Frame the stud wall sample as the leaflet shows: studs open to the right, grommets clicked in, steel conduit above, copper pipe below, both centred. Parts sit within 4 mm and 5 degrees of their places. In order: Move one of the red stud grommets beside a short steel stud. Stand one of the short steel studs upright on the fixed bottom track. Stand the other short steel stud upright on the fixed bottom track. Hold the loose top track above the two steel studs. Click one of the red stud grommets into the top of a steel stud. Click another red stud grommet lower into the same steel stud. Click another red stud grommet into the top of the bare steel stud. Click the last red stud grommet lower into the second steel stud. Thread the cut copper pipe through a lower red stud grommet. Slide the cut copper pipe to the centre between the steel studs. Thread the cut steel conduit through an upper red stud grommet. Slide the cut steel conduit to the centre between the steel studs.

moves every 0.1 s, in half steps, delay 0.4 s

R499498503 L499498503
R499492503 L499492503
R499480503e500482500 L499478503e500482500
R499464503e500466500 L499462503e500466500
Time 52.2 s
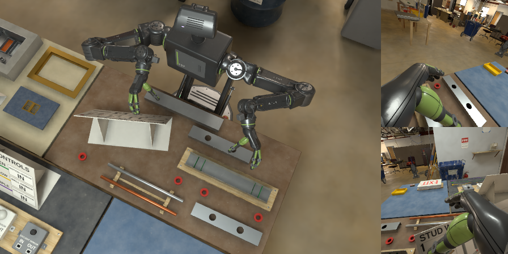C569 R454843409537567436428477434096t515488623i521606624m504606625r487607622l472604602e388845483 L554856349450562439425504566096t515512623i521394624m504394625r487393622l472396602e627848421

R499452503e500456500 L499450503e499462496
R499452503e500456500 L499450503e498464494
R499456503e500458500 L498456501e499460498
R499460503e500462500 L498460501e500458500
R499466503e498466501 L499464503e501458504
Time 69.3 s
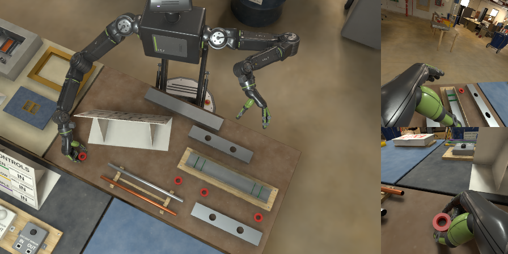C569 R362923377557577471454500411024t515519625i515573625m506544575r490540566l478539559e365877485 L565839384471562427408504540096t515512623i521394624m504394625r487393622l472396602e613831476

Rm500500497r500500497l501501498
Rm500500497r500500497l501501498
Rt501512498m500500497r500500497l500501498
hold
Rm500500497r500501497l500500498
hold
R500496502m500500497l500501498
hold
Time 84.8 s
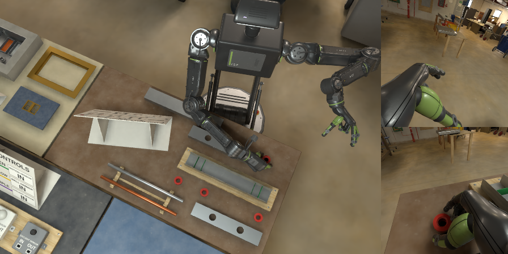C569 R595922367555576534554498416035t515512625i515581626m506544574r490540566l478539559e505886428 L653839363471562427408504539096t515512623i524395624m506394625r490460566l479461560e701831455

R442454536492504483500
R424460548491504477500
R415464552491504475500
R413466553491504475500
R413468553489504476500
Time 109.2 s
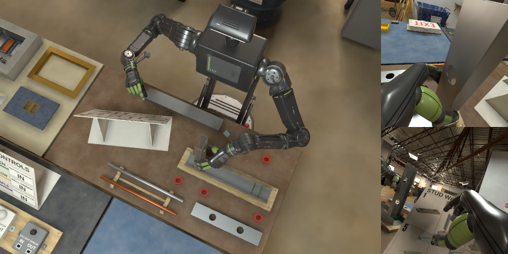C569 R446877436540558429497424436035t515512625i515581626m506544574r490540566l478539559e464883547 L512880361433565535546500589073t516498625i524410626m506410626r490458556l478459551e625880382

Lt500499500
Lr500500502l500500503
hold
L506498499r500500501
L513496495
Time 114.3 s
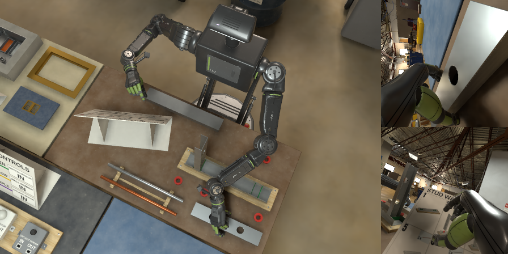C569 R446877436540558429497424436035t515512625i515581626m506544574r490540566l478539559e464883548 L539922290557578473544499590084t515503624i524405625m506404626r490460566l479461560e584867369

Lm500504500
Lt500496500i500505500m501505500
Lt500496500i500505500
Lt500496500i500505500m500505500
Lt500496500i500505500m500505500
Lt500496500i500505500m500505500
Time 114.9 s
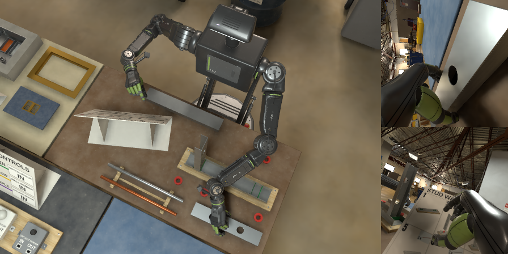C569 R446877436540558429497424436035t515512625i515581626m506544574r490540566l478539559e464883548 L539922290557578473544499590074t515498625i524409625m506408626r490460566l479461560e584867369

Lt500496500i500505500m500505500
Lt500496500i500499500m500505500
Lt500497500i499502500m500502499
Lt500489500i499506500m500505499r500500498l500500498
Lt501481498i499511499m500509498r500500497
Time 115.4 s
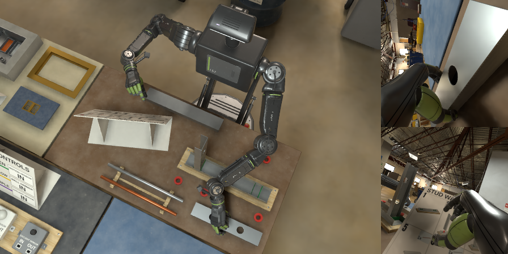C569 R446877436540558429497424436035t515512625i515581626m506544574r490540566l478539559e464883548 L539922290557578473544499590061t515492625i524416626m506416626r490460566l479461560e584867369

Lt501478498i499512499m500511498l501500497
Lt501478497i499512499m499512498r500500497
Lt501478497i499512499r500500497l501500498
Ll500500498
Lr500500497l500500498
hold
L503496501r500499497l500499498
L503484501
L501470502
L498444501500500504500t500478497m500511498r500499498l500499498e514472488
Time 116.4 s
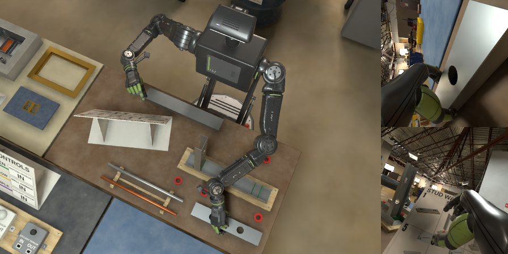C569 R446877436540558429497424436035t515512625i515581626m506544574r490540566l478539559e464883548 L539922290557578473544498590058t515490624i524417625m506417625r490460561l479460555e584867369

L496420500503500510500
L491402496507502519500
L486392494512502528500t499478497r499499499
L485388492515502533500
L484388490515502535500
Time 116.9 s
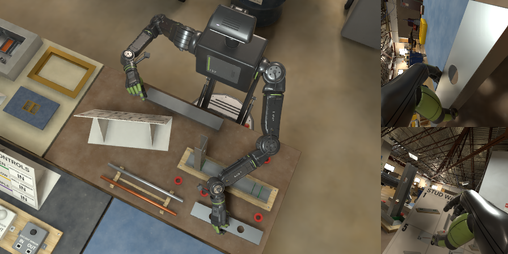C569 R446877436540558429497424436035t515512625i515581626m506544574r490540566l478539559e464883548 L539912290554580474544499590058t516490625i524417625m506417625r490459557l478459552e588862367

L486388489513502534500t499478497r500498499
L487392493513502534500
L494402496515502533500e504454495
L502416499515502535500
L517432503514502536500
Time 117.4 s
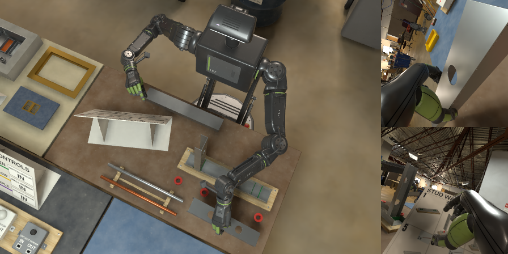C569 R446877436540558429497424436035t515512625i515581626m506544574r490540566l478539559e464883548 L533884288527595485546501589058t516490624i524417625m506417625r490458556l478459551e591851364

L529450508513502534500
L540470513515502533500
L549484518515502535500
L557492520515502533500
L560496521513504534500
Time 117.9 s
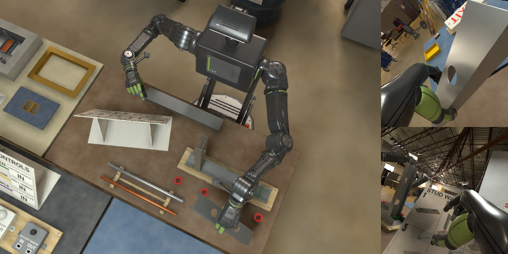C569 R446877436540558429497424436035t515512625i515581626m506544574r490540566l478539559e464883548 L533864288495600498547504588058t514490624i524417625m506417626r490457556l478459551e596844363

L558500522513504534500
L558500522515502533500
L558498522517502534500
L558498522515504535500
L558500522515504533500
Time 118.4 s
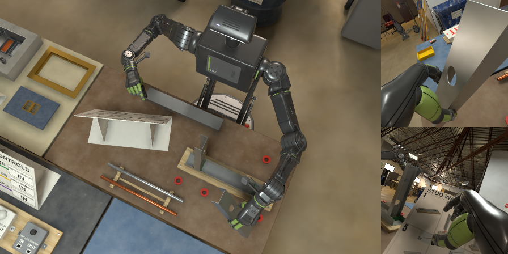C569 R446877436540558429497424436035t515512625i515581626m506544574r490540566l478539559e464883548 L545863293466594511547507588058t514490624i523417625m506417626r490457556l478459551e611851365

L556500521515502533500t503478498
L548500520513502529500
L540500518511502526500t504477498
L530498514509502518500e521508514
L518498509505502511500e513502509
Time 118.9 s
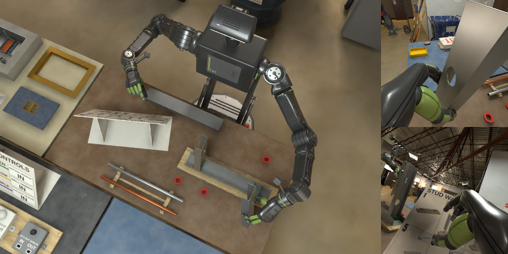C569 R446877436540558429497424436035t515512625i515581626m506544574r490540566l478539559e464883548 L560863299439575524546509588058t513490624i523418625m506417626r490457556l478459551e626859372

L507496505
hold
hold
Lt504477497
hold
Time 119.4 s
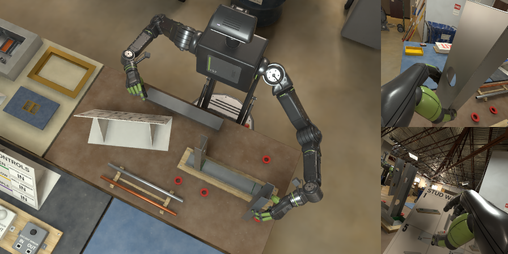C569 R446877436540558429497424436035t515512625i515581626m506544574r490540566l478539559e464883547 L568864302427561530545511588058t514491625i523418625m506417626r490457556l478459551e633864377

hold
L500496504
L498496505
hold
hold
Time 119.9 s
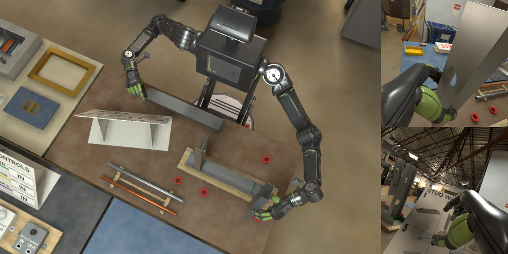C569 R446877436540558429497424435035t515512625i515581626m506544574r490540566l478539559e464883547 L568863302427561530545511588058t514491625i523418625m506417626r490457556l478459551e633864377

hold
B496500500
B485500500
B470499500
B457499500
B450499500
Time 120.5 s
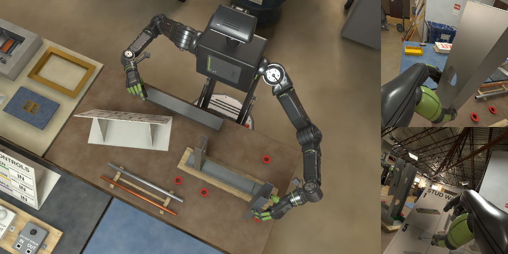C569 R446877436540558429497424435035t515512625i515581626m506544574r490540566l478539559e464883547 L568864302427561530545511588058t514491625i523418625m506417626r490457556l478459551e633864377

B450499499
B457499499
B469499500
B485500500
hold
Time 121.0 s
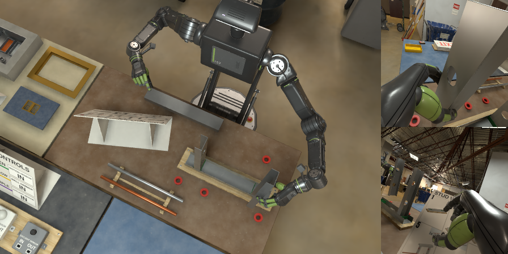C569 R454877452540558429498423436035t515512625i515581626m506544574r490540566l478539559e472883564 L576863318427561530546511588058t514491625i523418625m506417626r490457556l478459551e642864393

hold
hold
Lt504477497m499511498
hold
hold
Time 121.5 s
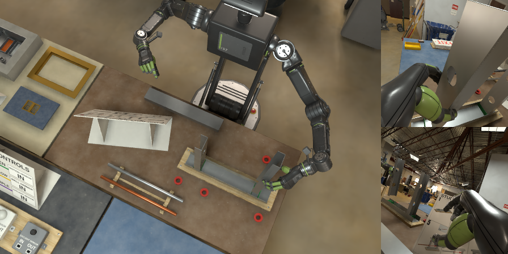C569 R460877464539558429497424435035t515512625i515581626m506544574r490540566l478539559e477883576 L581864331427561531546511588058t514491625i523418625m506417626r490457556l478459551e646864405

hold
hold
hold
L500504500
L500512500498500501500
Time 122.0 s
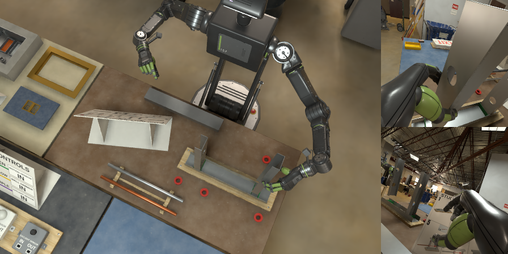C569 R460877465539558429497424436035t515512625i515581626m506544574r490540566l478539559e478883576 L582863331427561530546511588058t515491625i523418625m505418626r490457556l478459551e647864405

L500516500496500502500
L502516499
hold
L501498502
hold
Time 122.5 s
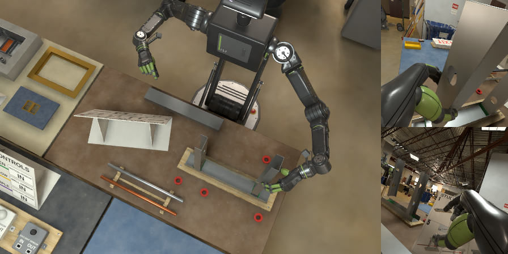C569 R460877464539558429497424435035t515512625i515581626m506544574r490540566l478539559e478883576 L582865330427561530546511588058t516491625i523418625m505418626r490457556l478459551e646865405

Lt501477497
hold
L501500502
L502504499498500496500
L502508499
L500506500498500496500
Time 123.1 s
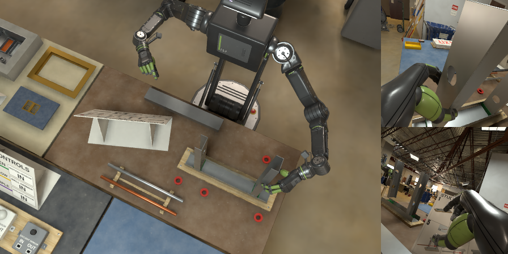C569 R460877464539558429497424436035t515512625i515581626m506544574r490540566l478539559e478883576 L582868330426561530546512588058t515491625i523418625m505418626r490457556l478459551e646866406

L501508502
L501508502
L501510502
L501506502
L501502506
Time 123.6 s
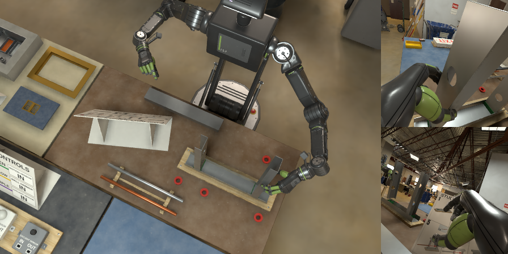C569 R460877464539558429497424435035t515512625i515581626m506544574r490540566l478539559e478883576 L582871329428563529546512588058t514491625i523418625m505418626r490457556l478459551e646866406

L503496510
L506494512
L506494512
L505496509
L503496505502502499500
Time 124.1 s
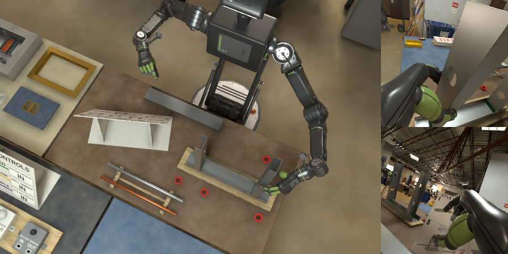C569 R460877464539558429497424435035t515512625i515581626m506544574r490540566l478539559e478883576 L582874329428563529546512588058t514491625i523418625m505418626r490457556l478459551e646868406

L497496499504502498500
L494498492507500496500
L494500488508500494500
L494498488506500495500
L495500489507500496500
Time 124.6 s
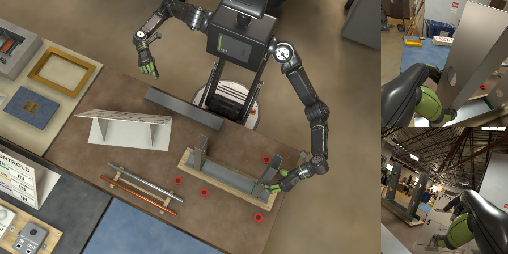C569 R460877464539558429497424436035t515512625i515581626m506544574r490540566l478539559e478883576 L583874331428563530546511588058t514491625i523418625m505417626r490457556l478459551e648868408

L495502491507498496500
L496504493t504477497
L497506495502500499500
L499502498
hold
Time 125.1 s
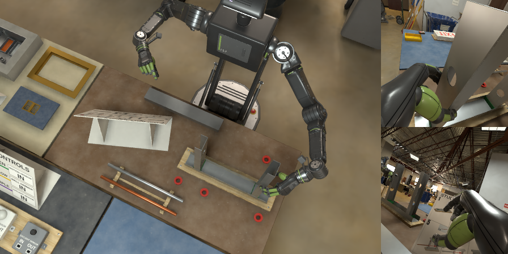C569 R460877464539558429497424435035t515512625i515581626m506544574r490540566l478539559e478883576 L581875328431564535547503588058t514491625i523418625m505417626r490457556l478459551e642865403

hold
L501498502
L501500502
L499504503
L498508501502500499500
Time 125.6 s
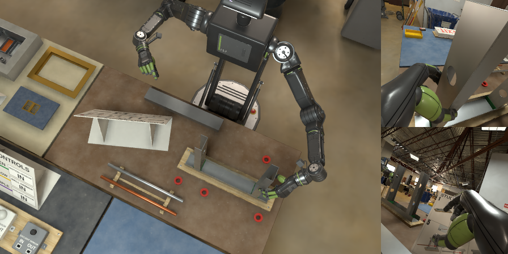C569 R460877464539558429497424435035t515512625i515581626m506544574r490540566l478539559e478883576 L581877326432564536547501588058t515491625i523418625m505418626r490457556l478459551e641865402

L498512501
L498510501
L499506503
L501500502
L501500502
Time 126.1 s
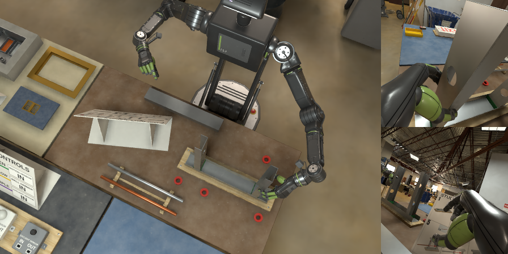C569 R460877464539558429497424435035t515512625i515581626m506544574r490540566l478539559e478883576 L580880326432564536547500588058t515491625i523418625m505418626r490457556l478459551e640865402

Lt501477497i500512499m501511498
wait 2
L499500503t500488499i500506499m500505499
Lt499500500i499500500m499500500
Lt500502500i499498500m499498500
Lt500504500i499496500m499496500
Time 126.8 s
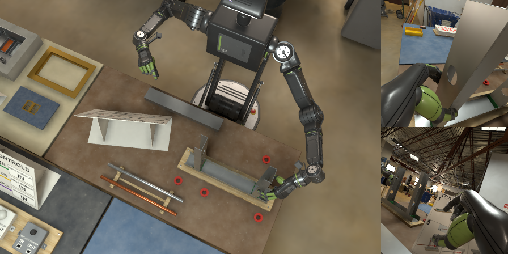C569 R460877464539558429497424436035t515512625i515581626m506544574r490540566l478539559e478883576 L580881326432564536547500589060t516491625i524417625m506417626r490457556l478459551e639866402

Lt500510500i500490500m500489500r500501502l500501502
Lt500511500i501488500m500488500r500504504l500501504
Lt499507500i501492500m501492500r500501505l500501503
Lr500503505l501501505
Lt500499500r500500506l501501504
Ll501501504
Lt500499500
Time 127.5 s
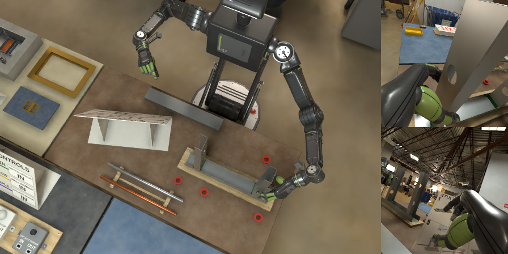C569 R460877464539558429497424436035t515512625i515581626m506544574r490540566l478539559e478883576 L580881326432564536547500588082t516502625i524405626m506405626r490459559l478460554e639866402

hold
Lr500500501
hold
hold
hold
L503498501
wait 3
L508496498
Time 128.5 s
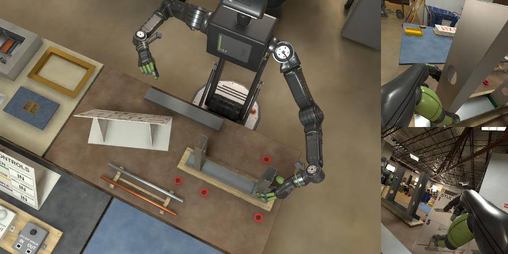C569 R460877464539558429497424436035t515512625i515581626m506544574r490540566l478539559e478883576 L580881326432564536547500588082t515502625i524404625m506404626r490460566l479461559e639866402

L517494494
L534488487500498500500
L549486486503498501500t500503500i500498500m500498500
L561482500508496503500
L567478522513492504500
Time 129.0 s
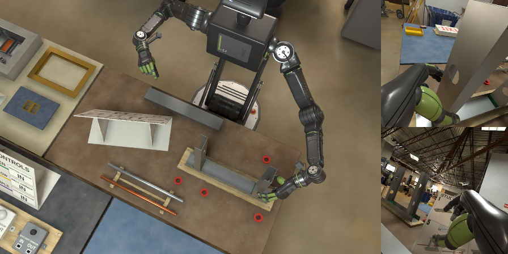C569 R460877464539558429497424436035t515512625i515581626m506544574r490540566l478539559e478883576 L582881325432564536547500588082t515502625i524404625m506404626r490460566l479461559e639865402

L573476546522490507500
L573476564525488510500e583504552
L558478569523488506500
L531480570521492503500
L500484570518494500500
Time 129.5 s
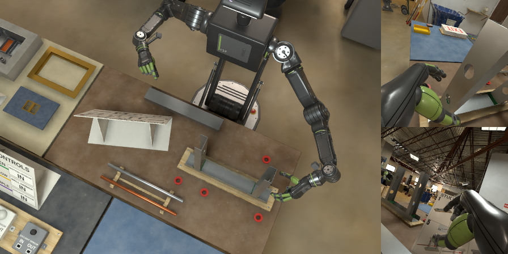C569 R460877464539558429497424436035t515512625i515581626m506544574r490540566l478539559e478883576 L599876328427557538541492591087t515505625i524402625m506403626r490460566l479461559e648862405

L472488568513496495500
L443492569509500491500
L425496570505502488500
L417498567504502487500e522472516
L417500567504500487500
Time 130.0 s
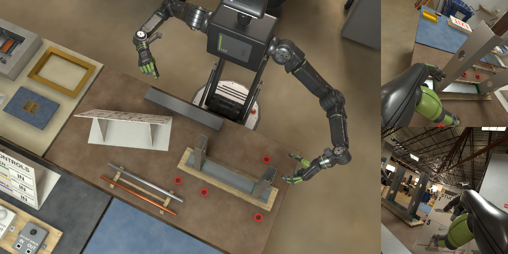C569 R460877465539558429497424436035t515512625i515581626m506544574r490540566l478539559e478883576 L606871345423549540533477592087t515505625i524402625m506403626r490460566l479461559e665861418

L417498567503500487500
L417498567502500486500
L419498566502500486500
L421500565504500487500
L420500563504500487500
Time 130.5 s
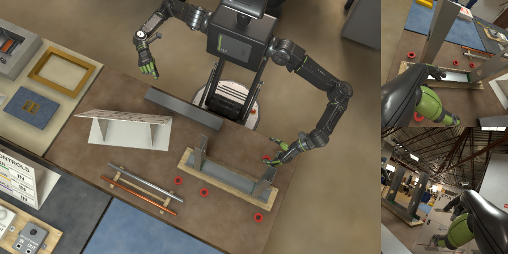C569 R460877465539558429497424436035t515512625i515581626m506544574r490540566l478539559e477883576 L583871366430556543530469590087t515505625i524402625m506403626r490460566l479461559e672854425

L418498564503500487500
L418500564503502487500
L418502564501502488500
L420508563497502490500
L422518562495504491500
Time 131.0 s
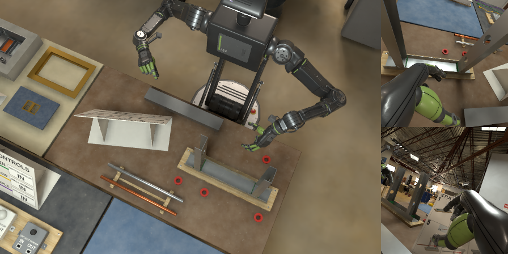C569 R460877465539558429497424436035t515512625i515581626m506544574r490540566l478539559e477883576 L561870384438564545526463589087t515505625i524402625m506403626r490460566l479461559e662861415

L425526561492506493500
L428534557488506495500
L428544557483508497500
L428550557481510498500
L431552558481510498500
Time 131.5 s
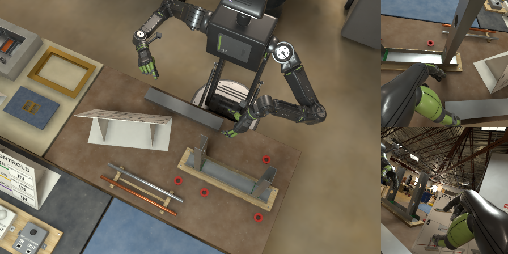C569 R460877465539558429497424436035t515512625i515581626m506544574r490540566l478539559e477883576 L539875402446571545526463589087t515505625i524402625m506403626r490460566l479461559e639869403

L432552555479510499500
L432552555479510499500
L432552555482510500500
L432554555480510501500
L433552554479510499500e429522523
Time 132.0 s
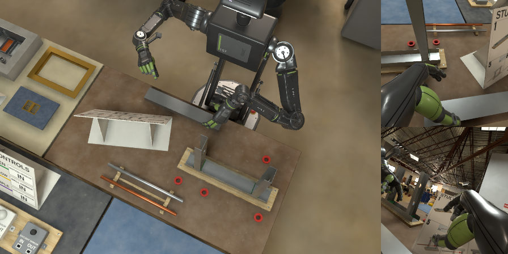C569 R460877465539558429497424436035t515512625i515581626m506544574r490540566l478539559e477883576 L518889418452580536534479592087t515505625i524402625m506403626r490460566l479461559e617879402

L440546549482508500500e435516522
L449538542487508500500
L466528531490506498500
L481516516493502499500
L493506508
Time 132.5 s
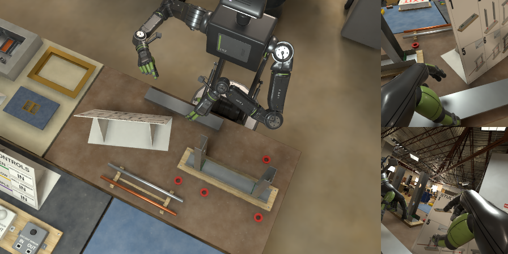C569 R460877465539558429497424436035t515512625i515581626m506544574r490540566l478539559e477883576 L501902432455586526542494591087t515505625i524402625m506403626r490460566l479461559e600886407

L501500502
hold
L502498499
hold
hold
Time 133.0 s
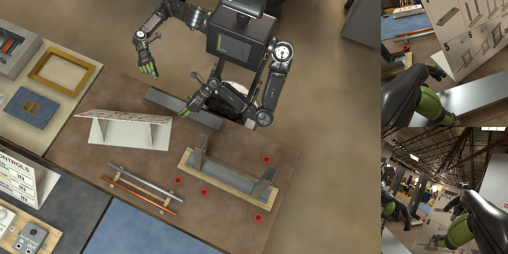C569 R460877465539558429497424436035t515512625i515581626m506544574r490540566l478539559e477883576 L494908438457588522545500589087t515505625i524402625m506403626r490460566l479461559e591889412

L502498499
hold
L503500496
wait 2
L503498501
L501502502
L499508503500502500500
